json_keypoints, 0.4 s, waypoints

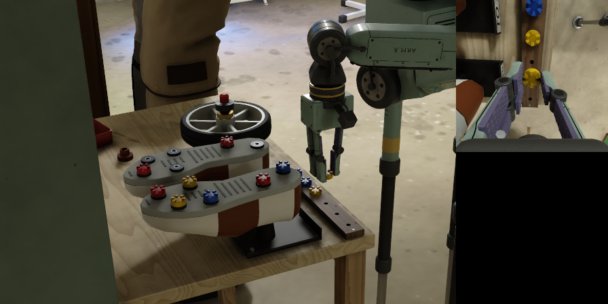R 516 194 92, 0 0 -100, -100 5 0, 23. Base. Camera 1219 1278 756, -38 -82 -44, -90 44 -5
{"arm": {"points": [515.9, 194.1, 212.4, 537.9, 193.2, 92.5, 494.9, 195.4, 92.3]}, "base": [0.0, 0.0, 0.000]}

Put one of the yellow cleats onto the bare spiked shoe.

{"arm": {"points": [554.0, 182.1, 306.9, 572.6, 184.9, 187.0, 535.4, 180.2, 186.9]}, "base": [-0.1, 0.0, 0.000]}
